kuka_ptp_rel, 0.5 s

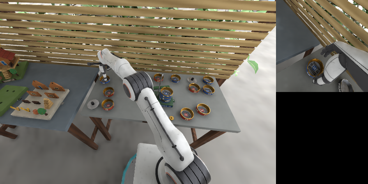R joints -39 58 49 -16 41 8, 719 562 76, -5 9 -99, 90 44 0, 108, tips 21 2 177, 34 131 178, 9 131 178, -14 57 94, -30 56 84. Torso joints 475. Base. Camera 18 169 736, 63 8 -77, 12 -99 0

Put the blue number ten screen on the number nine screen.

PTP_REL {A1 -0.35, A2 1.26, A3 -2.07, A4 -0.53, A5 0.98, A6 0.18}
GRIP(108.0)
